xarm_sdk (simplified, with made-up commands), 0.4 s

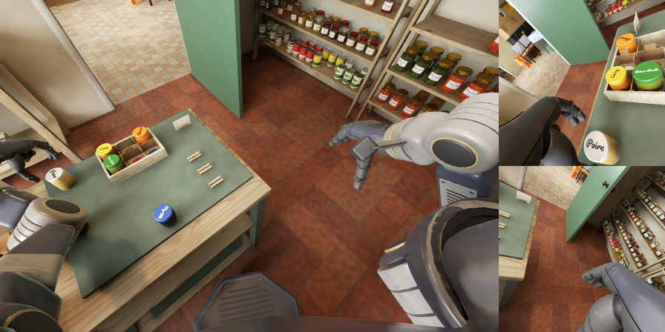R 329 -273 1049, 0 0 -100, 100 0 0, 96, tips 15 -12 123, 21 106 124, 4 106 125, -13 107 122, -28 104 102. L 564 534 903, 0 0 -100, -96 26 0, 67, tips 15 -6 124, 24 -87 126, 7 -88 125, -10 -40 66, -21 -39 59. Base. Camera 103 -13 1429, 55 -10 -83, -18 -98 0
right.set_servo_cartesian([329.1, -273.2, 1049.4, -179.9, 0.0, 89.9])
right.set_gripper_position(850)
right.move_thumb(14.9, -12.0, 123.1)
right.move_index(21.1, 105.6, 124.2)
right.move_middle(3.9, 106.3, 125.3)
right.move_ring(-12.5, 106.7, 121.6)
right.move_little(-28.2, 104.4, 102.2)
left.set_servo_cartesian([563.6, 534.4, 902.7, -180.0, 0.0, -105.2])
left.set_gripper_position(592)
left.move_thumb(14.7, -5.7, 124.3)
left.move_index(24.0, -87.2, 125.6)
left.move_middle(6.6, -87.8, 125.3)
left.move_ring(-9.8, -39.9, 65.8)
left.move_little(-20.9, -38.7, 59.5)
base.move(0.0, 0.0, 0.0)

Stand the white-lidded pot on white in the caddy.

right.set_servo_cartesian([329.1, -273.2, 1049.4, -180.0, -0.1, 89.9])
left.set_servo_cartesian([563.6, 535.7, 892.8, -180.0, 0.0, -105.2])
left.move_thumb(14.8, -6.0, 124.3)
left.move_index(23.9, -87.4, 125.6)
left.move_middle(6.6, -88.0, 125.3)
left.move_ring(-9.9, -39.9, 65.2)
left.move_little(-20.6, -38.8, 59.6)
